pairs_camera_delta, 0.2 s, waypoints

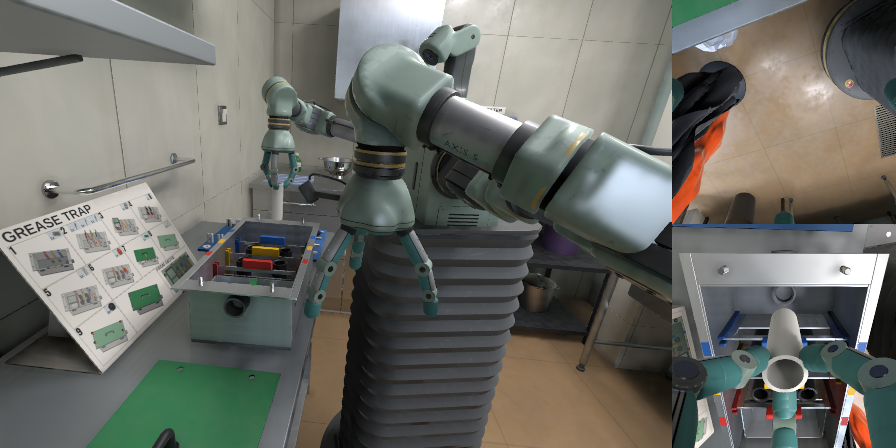R -167 -116 966, -7 96 28, 84 20 -50, 24, tips 0 -19 146, 18 11 146, -17 10 146. L 39 84 437, -6 94 32, -12 -33 94, 142, tips 0 82 147, 71 -41 147, -71 -41 147. Base. Camera 492, 7 -95 -32

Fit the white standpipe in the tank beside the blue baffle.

R: position x=+0 y=+3 z=-7 rotation rx=-0.3 ry=-0.1 rz=+0.0 grip=-2 thumb thumb_x=+0 thumb_y=+31 thumb_z=-20 index index_x=-36 index_y=-21 index_z=-31 middle middle_x=+37 middle_y=-22 middle_z=-32 | L: position x=+0 y=+0 z=+1 | base forward=+0 left=+0 turn_left=+0.0
